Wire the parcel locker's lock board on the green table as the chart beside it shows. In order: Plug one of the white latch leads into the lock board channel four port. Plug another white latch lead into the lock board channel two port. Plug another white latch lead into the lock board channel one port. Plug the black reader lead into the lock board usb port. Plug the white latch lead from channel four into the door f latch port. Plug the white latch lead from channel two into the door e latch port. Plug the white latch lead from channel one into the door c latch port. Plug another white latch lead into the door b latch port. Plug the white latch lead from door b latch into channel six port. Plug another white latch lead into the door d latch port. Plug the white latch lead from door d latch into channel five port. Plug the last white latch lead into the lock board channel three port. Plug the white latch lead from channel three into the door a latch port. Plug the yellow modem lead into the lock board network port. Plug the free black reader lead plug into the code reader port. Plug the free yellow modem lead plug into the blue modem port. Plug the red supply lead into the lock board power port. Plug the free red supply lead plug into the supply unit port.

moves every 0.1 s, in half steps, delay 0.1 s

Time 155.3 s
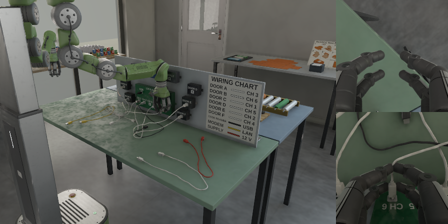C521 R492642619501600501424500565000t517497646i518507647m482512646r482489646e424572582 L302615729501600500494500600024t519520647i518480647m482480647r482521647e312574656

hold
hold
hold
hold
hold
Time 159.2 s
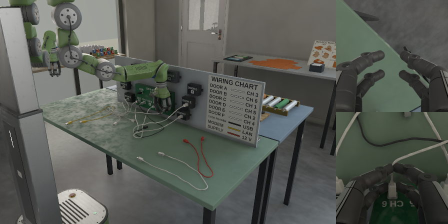C521 R493642620505600505424500566000t517497646i518507647m482511646r482488646e422573581 L302615729501600500494500600024t519520647i518480647m482480647r482521647e312574656

hold
Rt501530479i500457467m500459471r500540472
R500496500t501513490i500476484m500476486r500524487
Rt501491498i500502497m500499498r500501498
R500494500t501483500i500513500m500508501r500492501
Rt501482501i500516501m500509501r500491501
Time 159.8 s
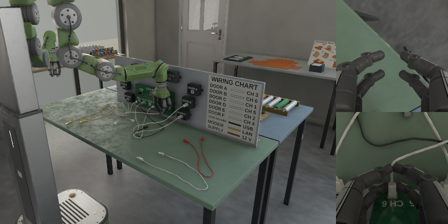C521 R493642620505600505424500566000t518492645i518507645m482513646r482487646e422573581 L302615729501600500494500600024t519520647i518480647m482480647r482521647e312574656

Rt501487501i500516502m500509501r500492501
Rt500497501i500507501m500504501r500496501
Ri500501500m500501500r500499500
Rt500503500i500498500m500499500r500501500
hold
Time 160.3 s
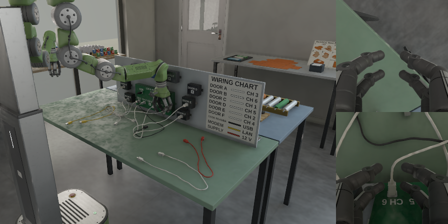C521 R493642621505600506424500566028t518478647i518523647m482521647r482479647e422573581 L302615729501600500494500600024t519520647i518480647m482480647r482521647e312574656

Ri500498500
R498500500
hold
hold
R500500498
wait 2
R500496498
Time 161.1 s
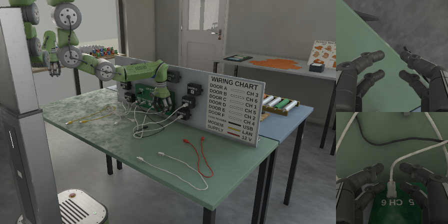C521 R493642621505600506424500566024t519480646i518520646m482520647r482480647e422573581 L302615729501600500494500600024t519520647i518480647m482480647r482521647e312574656

R498492496
R493486491
R486474483498500502500
R475460472
R469452463496500504500
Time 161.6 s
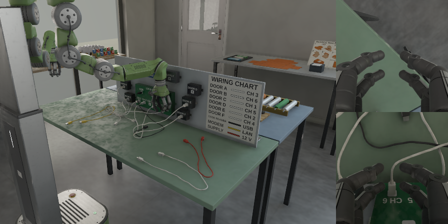C521 R491637618505600505425500566024t519480646i518520646m482520647r482480647e419572579 L302615729501600500494500600024t519520647i518480647m482480647r482521647e312574656

R462456455496502504500
R464460453496506504500
R468472453494512505500
R474480452496518504500
R480486452496526504500
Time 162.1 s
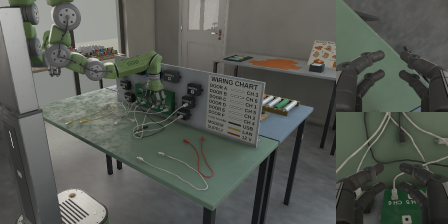C521 R482628606502600501430500571024t519480646i518520646m482520647r482480647e411570573 L302615729501600500494500600024t519520647i518480647m482480647r482521647e312574656

R483490449498536504500
R484494451500546502500
R486496451500554500500
R488496451500562500500
R492498453500570502500
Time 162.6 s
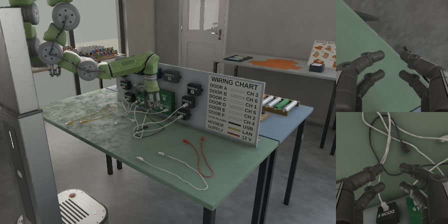C521 R479626595501600501460500592024t519480646i518520646m482520647r482480647e406569570 L302615729501600500494500600024t519520647i518480647m482480647r482521647e312574656

R494500454500580502500e487498491 Le500498500
R496500456498586500500
R498500458498592500500
R500502458500598500500
R504502457500600500500
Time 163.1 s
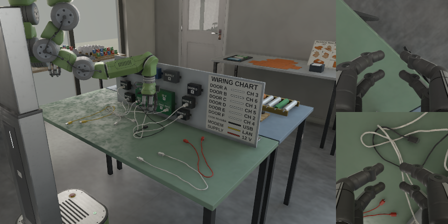C521 R478626583501600500541500591024t519480646i518520646m482520647r482480647e402567567 L302615729501600500494500600024t519520647i518480647m482480647r482521647e312574656

R504502455500598500500
R508500453500598500500
R508502451500600500500
R508502449498600500500
R507502447498598500500
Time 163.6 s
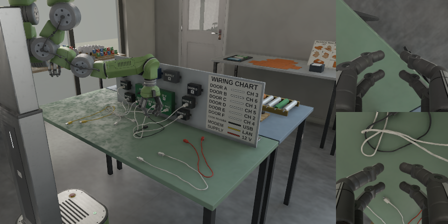C521 R480627572500600499597500526024t519480646i518520646m482520647r482480647e403563565 L302615729501600500494500600024t519520647i518480647m482480647r482521647e312574656

R507500443500598500500
R507500441500600498500
R507502439500600500500
R504502437500598500500
R502500434500598500500
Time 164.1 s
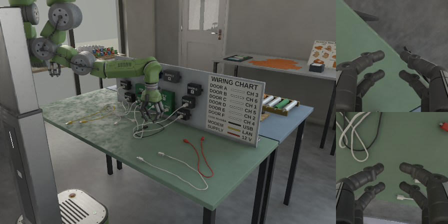C521 R481628558499600500586501449024t519480646i518520646m482520647r482480647e405561563 L302615729501600500494500600024t519520647i518480647m482480647r482521647e312574656

R500500432498598500500
R496500432498598500500
R492500430498596500500
R490500431498594498500
R488502431498586498500
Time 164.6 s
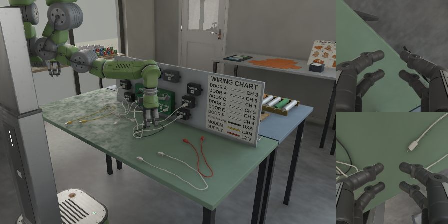C521 R480628541499600500517500401024t519480646i518520646m482520647r482480647e407558560 L302615729501600500494500600024t519520647i518480647m482480647r482521647e312574656

R486502433500578500500
R484502435500568500500
R482502437500560500500
R485502439498552500500
R485502445498544500500
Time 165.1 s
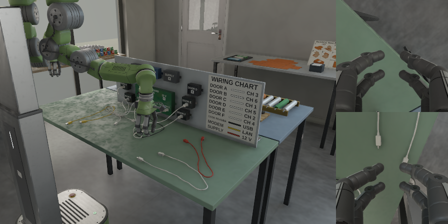C521 R477629523499600501451500413024t519480646i518520646m482520647r482480647e408556556 L302615729501600500494500600024t519520647i518480647m482480647r482521647e312574656

R486506453498534500500
R488512461500526500500
R490522473500516500500
R495532484500508500500
R497536494498504500500
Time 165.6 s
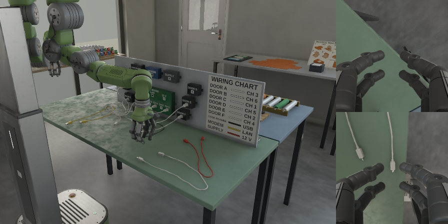C521 R474633514499600501434500425024t519480646i518520646m482520647r482480647e409557553 L302615729501600500494500600024t519520647i518480647m482480647r482521647e312574656

R498532498
R498522500
hold
hold
hold
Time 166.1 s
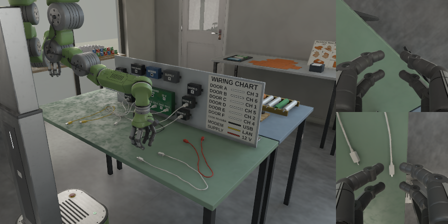C521 R474638514499600500433499425024t519480646i518520646m482520647r482480647e410559553 L302615729501600500494500600024t519520647i518480647m482480647r482521647e312574656

hold
R500508498
R500516498
R500530498e502520498 Le500498500
R500540498
R502554498
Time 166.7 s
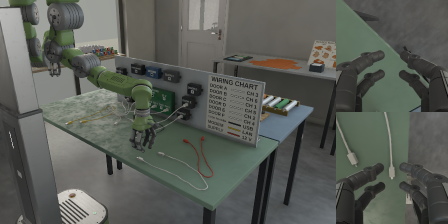C521 R474643514499600500433499425024t519480646i518520646m482520647r482480647e410561552 L302615729501600500494500600024t519520647i518480647m482480647r482521647e312574656

R502558498500498498500
R500558500
R498548500500500498500
R498534500
R498522498
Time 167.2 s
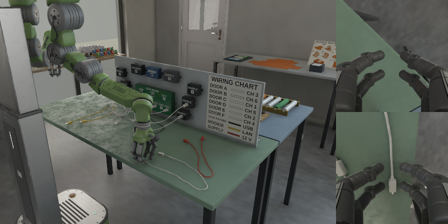C521 R474656514500600500434500425024t519480646i518520646m482520647r482480647e412567551 L302615729501600500494500600024t519520647i518480647m482480647r482521647e312574656

hold
hold
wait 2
Rt500505500i500495500m500495500r500505500
hold
hold
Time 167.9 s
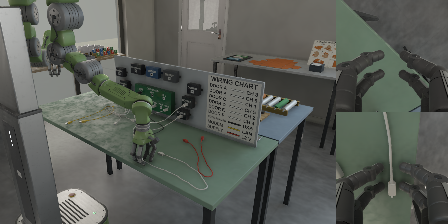C521 R474658514500600500434500425022t519481646i518519646m482520647r482480647e413568551 L302615729501600500494500600024t519520647i518480647m482480647r482521647e312574656

Rt500505500i500495500m500495500r500505500
Ri500495500m500495500r500505500
Rt500504500
Rt500505500i500495500m500500499r500499500
Ri500495500m500501500r500499500
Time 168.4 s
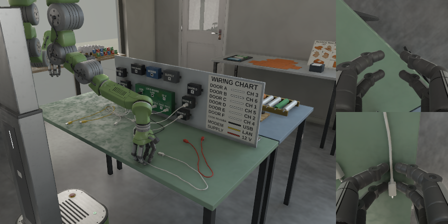C521 R474658514500600500434500425007t519488646i518512646m482514647r482486647e413568551 L302615729501600500494500600024t519520647i518480647m482480647r482521647e312574656

Rt500505500i500495500
Rt500505500i500495500
Rt500505500i500495500
Rt500506500i500494500
Rt500507499i500493499
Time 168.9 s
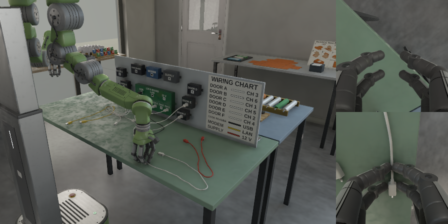C521 R474658514500600500434500425000t519493647i518508647m482515647r482485647e413568551 L302615729501600500494500600024t519520647i518480647m482480647r482521647e312574656

Rt500509496i500488495m500490497r500510497
Rt500522487i500469481m500470485r500529485
Rt500533477i500455465m500457471r500543471
R500500500t500535474i500452460m500454466r500545466
R500488500
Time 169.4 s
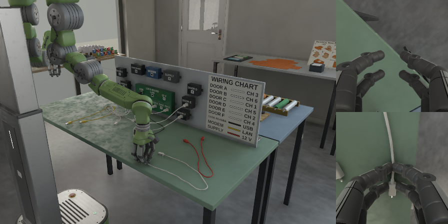C521 R474658514500600500434500425000t519497647i518506647m482512646r482488646e413568551 L302615729501600500494500600024t519520647i518480647m482480647r482521647e312574656

R500472500i500454461
R500454500
R500448502500496500500
R502452504500492500500
R507456509502484500500
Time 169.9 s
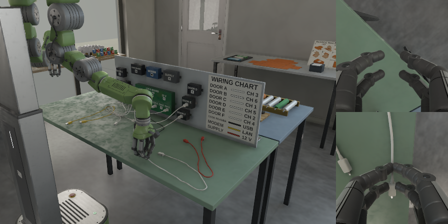C521 R475649515500600500435500424000t519497646i518506647m482511646r482488646e411564552 L302615729501600500494500600024t519520647i518480647m482480647r482521647e312574656

R509456515502476500500
R516456521500468500500
R518458526500460502500
R521460530500452500500
R523464534502444500500
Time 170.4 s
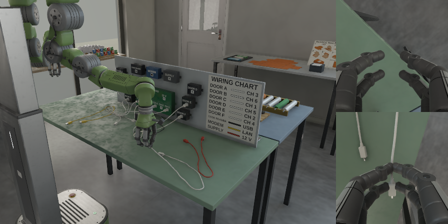C521 R478639519500600500454500411000t519497646i518506647m482511646r482488646e411561554 L302615729501600500494500600024t519520647i518480647m482480647r482521647e312574656

R523468538502434500500
R524470542500426500500
R522472546500418500500
R522476548500412500500
R520476548502406500500
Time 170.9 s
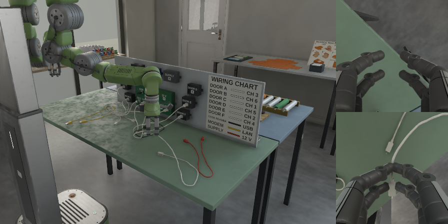C521 R485630531500600500520500402000t519497646i518506647m482511646r482488646e413559557 L302615729501600500494500600024t519520647i518480647m482480647r482521647e312574656

R518480549502402502500t500532476
R516480547500402500500
R516480547500402500500
R512482545502402500500
R512482541502402500500
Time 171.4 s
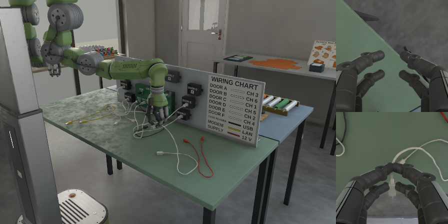C521 R489625542500600499583500445000t519497646i518506647m482511646r482488646e414560559 L302615729501600500494500600024t519520647i518480647m482480647r482521647e312574656

R511482537500402500500
R511480535500402500500
R511480535500402502500
R511480531502402502500
R513480529502400500500
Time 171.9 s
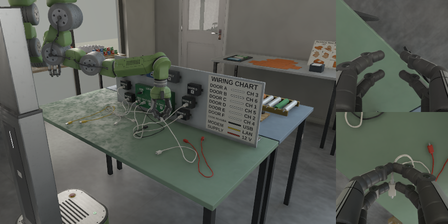C521 R493620554499600499593501537000t519497646i518506647m482511646r482488646e417560562 L302615729501600500494500600024t519520647i518480647m482480647r482521647e312574656

R514480527500402500500
R516480525500402500500
R518480522500402500500
R522482522502402500500
R524482522500404500500
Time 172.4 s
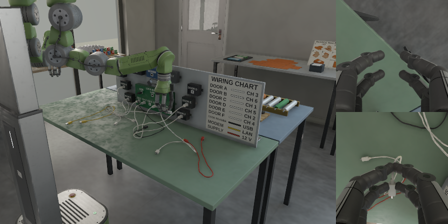C521 R497616560500600499539501592000t519497646i518506647m482511646r482488646e420561563 L302615729501600500494500600024t519520647i518480647m482480647r482521647e312574656

R526482524500410500500
R526480524500418500500
R528480526500426500500
R531480527500434500500
R531482529500442500500
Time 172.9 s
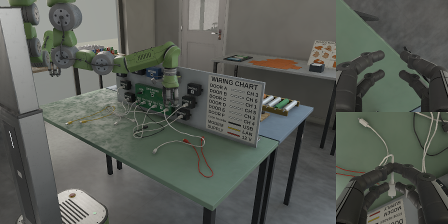C521 R505611567500600499458501591000t519497646i518506647m482511646r482488646e430560565 L302615729501600500494500600024t519520647i518480647m482480647r482521647e312574656

R531482531502452500500
R531484531502460498500t500530478i500456464m500458470r500542470
R529484532502468498500t500525483i500463473m500465478r500535478
R529486534502476498500t499532476i500453461m500456467r500544467
R529486534502486498500
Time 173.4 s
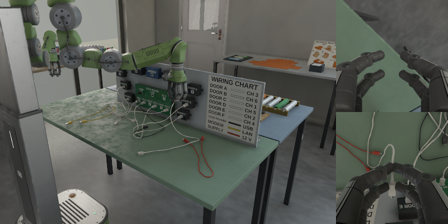C521 R512607574500600500429500570000t519497646i518506647m482512646r482488646e436558568 L302615729501600500494500600024t519520647i518480647m482480647r482521647e312574656

R531492537502492498500
R536494545
R534498541
R527498532
R514498517t500532476
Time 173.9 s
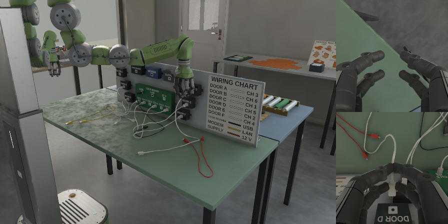C521 R522606586501600501424500565000t518498646i518506647m482511646r482488646e446553573 L302615729501600500494500600024t519520647i518480647m482480647r482521647e312574656

hold
R498498500
hold
Re502524500
hold
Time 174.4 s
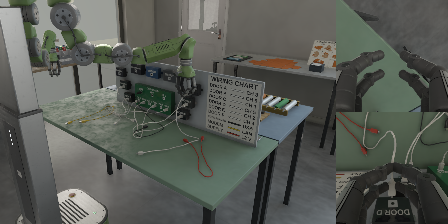C521 R523605587501600501424500565000t518498646i518506647m482511646r482488646e447553574 L302615729501600500494500600024t519520647i518480647m482480647r482521647e312574656

hold
Re500512500
hold
hold
hold
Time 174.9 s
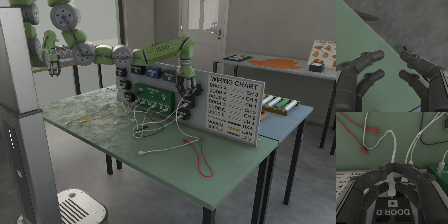C521 R523606587501600501424500565000t518498646i518506647m482511646r482488646e447555574 L302615729501600500494500600024t519520647i518480647m482480647r482521647e312574656

hold
R502496504500498500500
R505494508502496500500
R507494509
R505498508
R505498506
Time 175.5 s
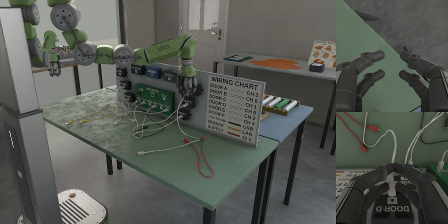C521 R525605589501600502423500564000t518498646i518506647m482511646r482488646e449554574 L302615729501600500494500600024t519520647i518480647m482480647r482521647e312574656

R505496506
R505494506500500498500
R505494506502500498500
R505494506
R505496508504500498500
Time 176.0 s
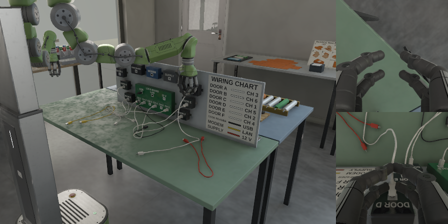C521 R526604590502600502423500564000t518498646i518506647m482512646r482488646e450553575 L302615729501600500494500600024t519520647i518480647m482480647r482521647e312574656

R507496507504500496500
R507498509
R507496507504500496500
R507496507r500544467
R509496511
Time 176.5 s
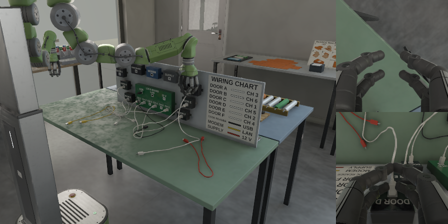C521 R527604591503600504423500564000t518498646i518506647m482512646r482489646e450553575 L302615729501600500494500600024t519520647i518480647m482480647r482521647e312574656

R511496513504500498500m500455466
hold
R511496511504502496500
hold
hold
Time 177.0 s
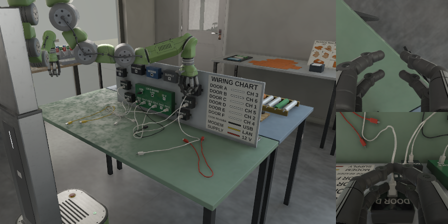C521 R527605591504600505423500564000t518498646i518506647m482512646r482489646e450554575 L302615729501600500494500600024t519520647i518480647m482480647r482521647e312574656

hold
R505496506
R500496500
R498498498
R496498496502500500500
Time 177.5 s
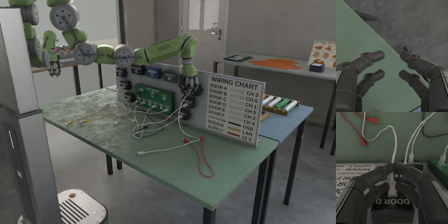C521 R527605591505600505423500564000t518498646i518506647m482512646r482489646e449554575 L302615729501600500494500600024t519520647i518480647m482480647r482521647e312574656

hold
hold
hold
Rt500529480i500457466m500459471r500541472
R498496500t500512491i500476484m500476486r500524487
Rt500491499i500503497m500499498r500501498
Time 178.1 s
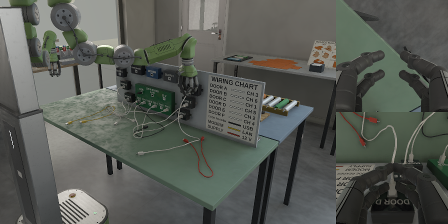C521 R527605591505600506423500564000t518497646i518506647m482512646r482488646e448555574 L302615729501600500494500600024t519520647i518480647m482480647r482521647e312574656

Rt500483501i500514500m500508501r500492501
R498494498t500483501i500514501m500509501r500491501
R498492498t500489501m500509501r500491501
R495488494t500497500m500504500r500496500
R489482489498500500500m500501500r500499500
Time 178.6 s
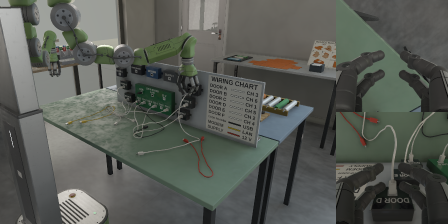C521 R527604591505600506423500564023t518479646i518518647m482521647r482479647e449554574 L302615729501600500494500600024t519520647i518480647m482480647r482521647e312574656

R478470476498500502500m500499500r500501500
R467464463496500504500
R458466452496502504500m500499500
R453478448494504505500
R453492450494510505500
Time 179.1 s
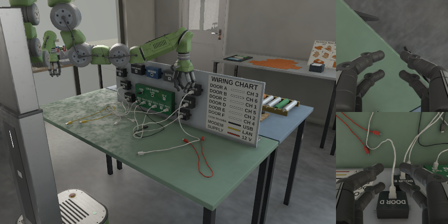C521 R518596582503600503424500565023t518480646i518519647m482521647r482480647e442553570 L302615729501600500494500600024t519520647i518480647m482480647r482521647e312574656

R456502456496518504500
R458510462498530504500
R459514466498540504500
R457518468498552502500
R457522468498564502500
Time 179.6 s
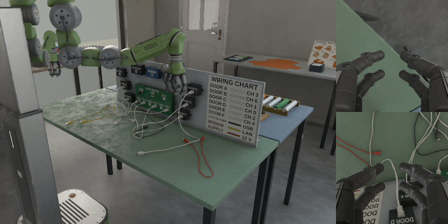C521 R508599572501600500446500584023t518480646i518519647m482520647r482480647e432555567 L302615729501600500494500600024t519520647i518480647m482480647r482521647e312574656

R457522472500574502500
R459524473500584500500
R462524475500592500500
R466526477500596500500e467508493
R468526479500598502500e471516495
